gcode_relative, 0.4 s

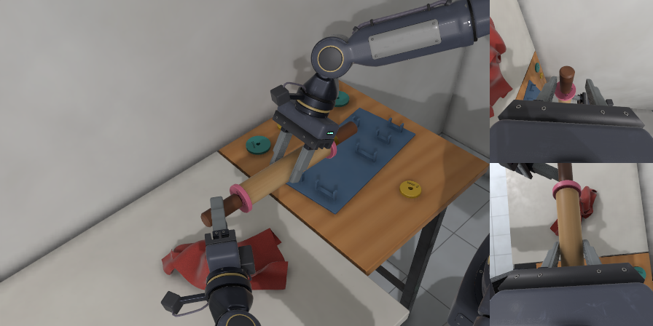R 477 294 207, -1 50 -87, 100 2 0, 43. L 458 458 216, 87 -50 0, 0 1 100, 56. Base. Camera -13 706 869, 59 -39 -71, -61 -79 -7

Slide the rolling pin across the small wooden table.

T1 G91 G1 X-9.3 Y-75.7 Z-30.3 A-0.2 B0.0 C1.7 S34.2
T2 G91 G1 X-25.8 Y14.8 Z0.3
